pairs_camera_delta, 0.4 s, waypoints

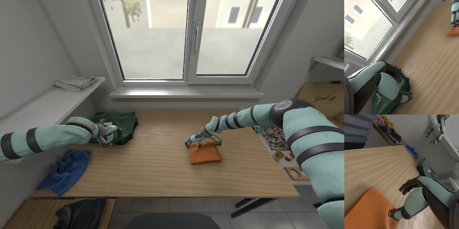R 128 193 685, 0 75 66, -100 0 -1, 50, tips 13 8 104, 18 71 105, 4 71 105. L -263 123 546, 0 75 66, -20 64 -74, 36, tips 13 -15 104, 17 -64 105, 3 -63 105. Base. Head 0 40. Camera 1532, 0 -75 -66

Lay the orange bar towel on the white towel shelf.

R: position x=-2 y=+13 z=+16 rotation rx=-0.1 ry=+2.7 rz=-2.3 grip=-6 thumb thumb_x=+0 thumb_y=+2 thumb_z=+0 index index_x=+0 index_y=-3 index_z=+0 middle middle_x=+0 middle_y=-2 middle_z=+0 | L: position x=+0 y=+0 z=+0 rotation rx=+0.0 ry=+0.0 rz=-0.1 grip=+1 thumb thumb_x=+0 thumb_y=+0 thumb_z=+0 middle middle_x=+0 middle_y=+0 middle_z=+0 | base forward=+0 left=+0 turn_left=+0.0
